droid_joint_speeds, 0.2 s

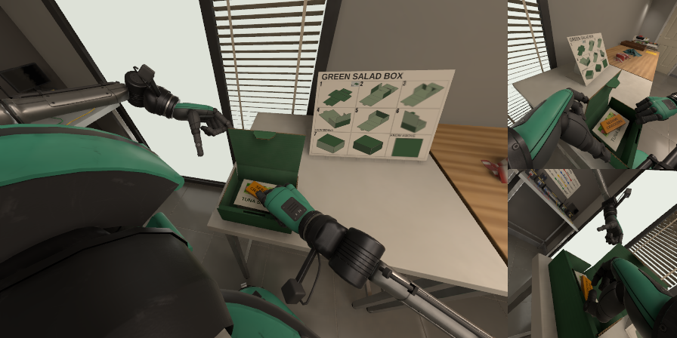R joints 54 25 -84 125 23 -34 20, 283 196 947, 23 50 -83, 5 85 53, 1, tips 18 35 102, 19 58 107, 6 43 74, -10 40 66, -22 39 60. L joints 79 124 -82 118 149 -57 -21, 305 381 1059, -10 -68 -73, -99 16 -1, 69, tips 15 12 123, 15 -101 125, 6 -44 74, -10 -40 66, -21 -39 59. Torso joints 278. Base. Head 41 42. Camera 100 55 1333, 49 49 -72, 66 -75 -6

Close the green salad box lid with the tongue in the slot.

[0.00, 0.00, 0.00, 0.00, 0.00, 0.00, 0.00, 0.89, 0.000, 0.000, 0.000, 0.000, 0.000, 0.000, 0.000, 0.000, 0.000, 0.000, 0.000, 0.000, 0.000, 0.000, 0.000, 0.00, 0.00, 0.00, 0.00, 0.00, 0.00, 0.00, 0.30, 0.000, 0.000, 0.000, 0.000, 0.005, 0.000, 0.000, 0.000, 0.000, 0.000, 0.000, 0.000, 0.000, 0.000, 0.000, 0.000, 0.000, 0.000, 0.00, 0.00, 0.00]
